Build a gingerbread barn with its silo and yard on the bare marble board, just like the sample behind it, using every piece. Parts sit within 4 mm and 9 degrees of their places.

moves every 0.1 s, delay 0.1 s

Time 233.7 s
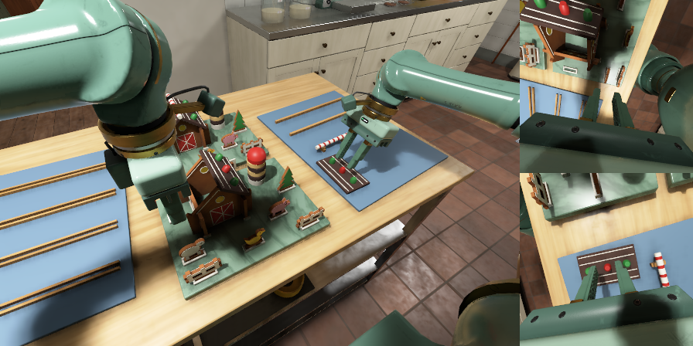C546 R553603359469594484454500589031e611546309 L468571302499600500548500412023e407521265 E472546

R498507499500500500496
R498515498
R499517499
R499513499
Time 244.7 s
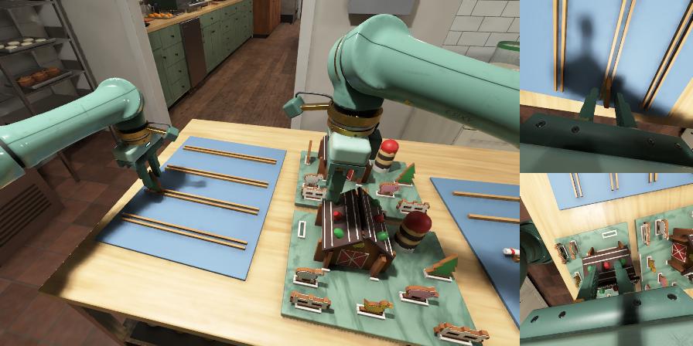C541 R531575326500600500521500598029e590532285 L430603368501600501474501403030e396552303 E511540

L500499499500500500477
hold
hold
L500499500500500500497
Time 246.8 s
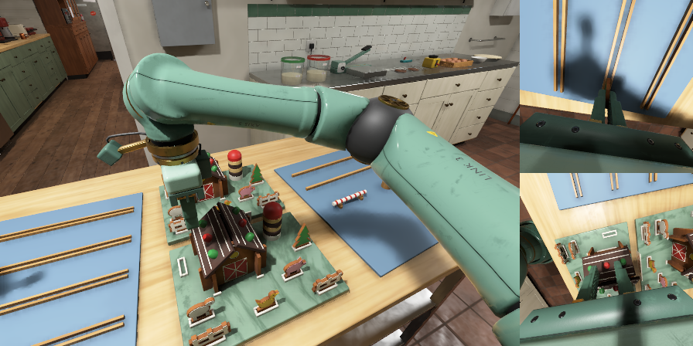C535 R468577325500600500459500591029e539534328 L361605299500600501537501407006e372554227 E475534

hold
hold
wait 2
R508499500 L501491500
R518499501 L503481501500501500500
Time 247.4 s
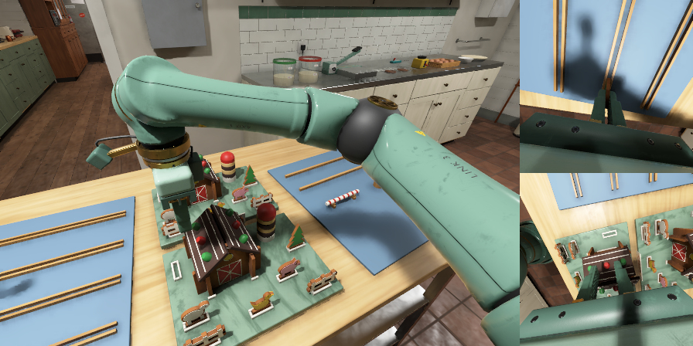C535 R466577325500600500457500590029e537534328 L360605296500600501538501408006e372554224 E474534

R530499503e528504505 L511473503500505500500
R540500504 L522469506500510500500
R548500506 L536470511500516500500
R554500506 L546475514499521500500
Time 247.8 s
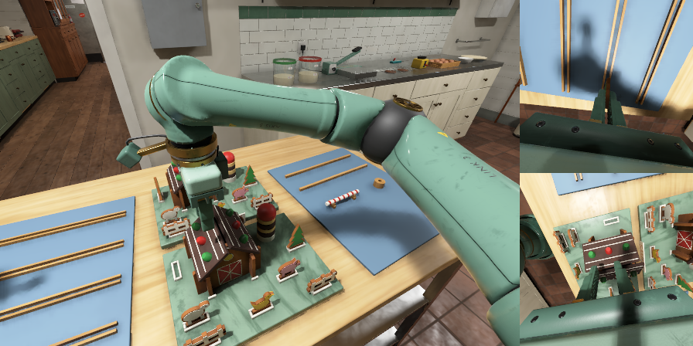C535 R478577326500600500457499590029e549536330 L365595298500600502531502405006e372550226 E474534

R556499506 L553480516499524500500
R552499506 L555484517499525500500
R544499505 L556488517500525500500
R536500504 L556492517500525499500
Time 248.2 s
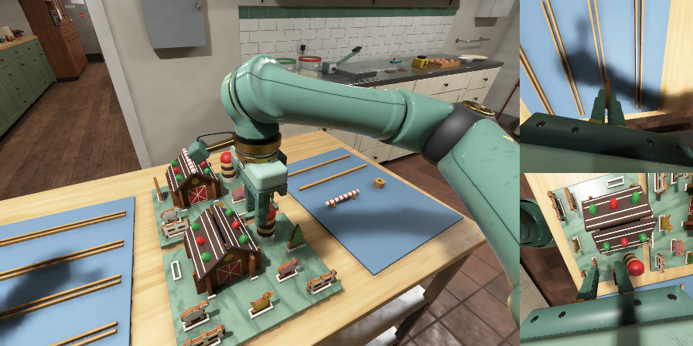C535 R500577329499600500457499590029e572536328 L386586305500600501496501400006e375546235 E474534

R526500503 L556495517500526499500
R517499502e515503495 L556497518500526500500
R509499500e505503498 L557499518500526500500
L557501517500525500500
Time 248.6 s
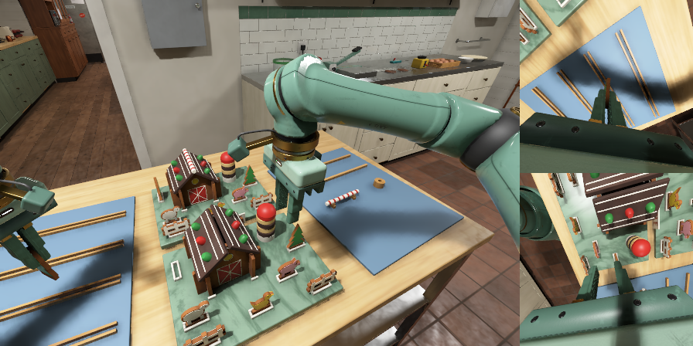C535 R512577330499600500457499590029e583538325 L411583313500600500458500409006e383545248 E474534

L556505517500526499500
L556508517500526500500
R500500500 L553512517501524500500e537517527
L551517515501523500500e538521523
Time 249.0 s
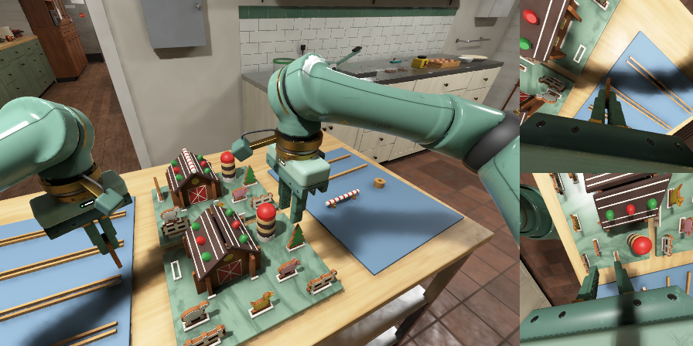C535 R513577330500600500457500590029e584538325 L436585320500600499427499432006e397547262 E474534

L540522512501518500500e532523516
L528523508501512500500
L515521505501507499500
L505516502
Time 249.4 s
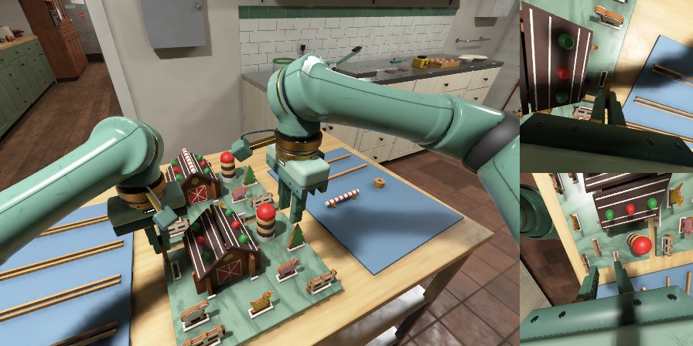C535 R513577330500600500457500590029e584538325 L454595326499600500410499456006e413558269 E474534

L501509500
L500503499500500500500
hold
hold
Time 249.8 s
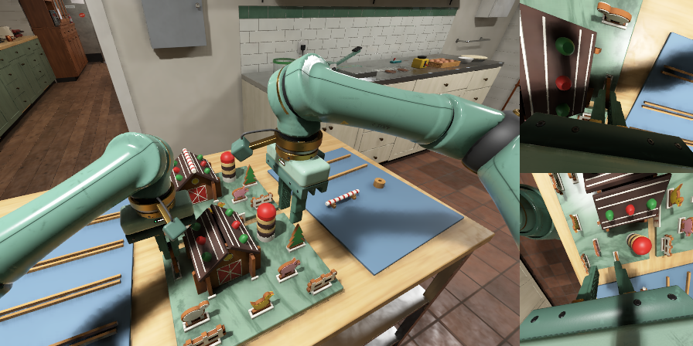C535 R513577330500600500457500590029e584538325 L455599326500600500410500457006e413560269 E474534

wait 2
L500500499
L499502498501500500500
L498504497
L499504498
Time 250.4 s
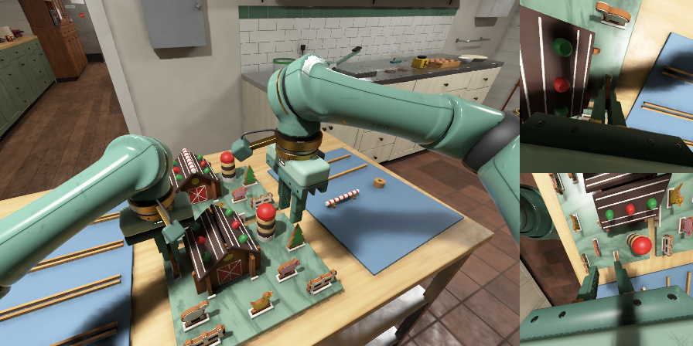C535 R513577330500600500457500590029e584538325 L455600326500600501410500457006e413560269 E474534

L500504499
hold
L502502500
hold
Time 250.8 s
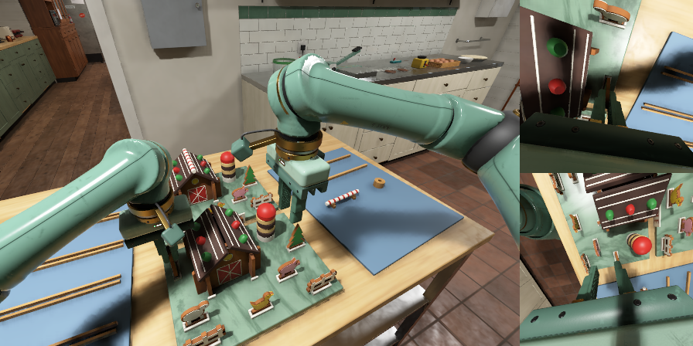C535 R513577330500600500457500590029e584538325 L454601326500600501410500457006e413561269 E474534

L503503500
L503504500
L501506500
L499504499
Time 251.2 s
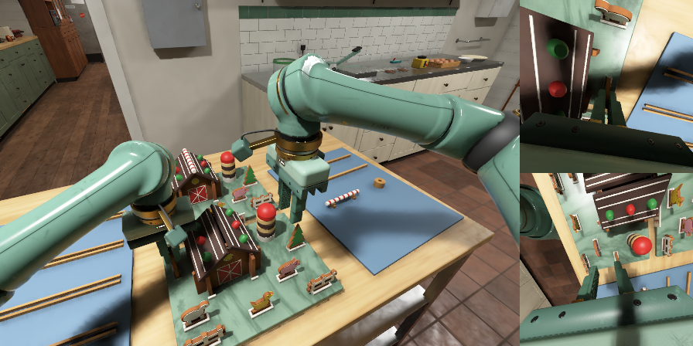C535 R513577330500600500457500590029e584538325 L455602326499600501410500457006e413562269 E474534

L499504499
L500503499
L500503499500500500500
hold
hold
